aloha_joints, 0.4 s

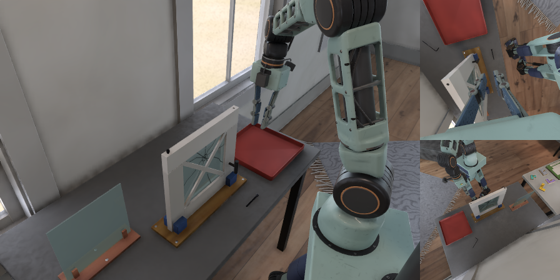R joints 10 17 -49 111 20 63 42, 300 -304 344, 5 10 -99, -94 35 -1, 22. Torso joints 383. Base. Camera 191 581 934, 23 -76 -61, -95 -31 2
[0.183, 0.294, -0.852, 1.936, 0.357, 1.100, 0.735, 0.16, 0.383, 0.000, 0.000, 0.000]

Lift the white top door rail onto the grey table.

[-0.052, 0.239, -0.837, 1.849, 0.200, 1.134, 1.067, 0.22, 0.383, 0.000, 0.000, 0.000]
